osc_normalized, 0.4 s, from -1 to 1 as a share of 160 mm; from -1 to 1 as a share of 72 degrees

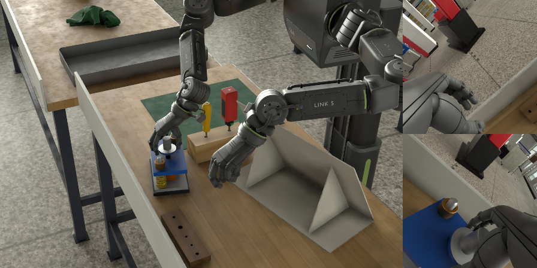R 558 26 105, -1 -1 -100, 100 1 -1, 55, tips 13 6 105, 20 74 106, 5 74 105, -8 33 54, -18 33 49. L 524 447 296, 0 0 -100, -100 -10 0, 24, tips 13 -21 105, 20 -58 106, 5 -58 105, -9 -34 55, -19 -34 49. Base. Camera 873 1371 1093, -25 -79 -56, -95 31 -1

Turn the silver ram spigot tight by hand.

[-0.002, 0.005, -0.004, -0.003, 0.001, 0.051, 0.15, 0.002, 0.048, -0.003, -0.003, -0.019, 0.000, -0.001, -0.022, -0.002, 0.000, 0.003, -0.001, -0.003, 0.000, 0.005, 0.001, 0.003, -0.002, 0.000, 0.000, 0.000, 0.40, 0.000, 0.000, 0.000, 0.000, 0.000, 0.000, 0.000, 0.000, 0.000, 0.000, 0.000, 0.000, 0.000, 0.000, 0.000, 0.000, 0.000, 0.000]
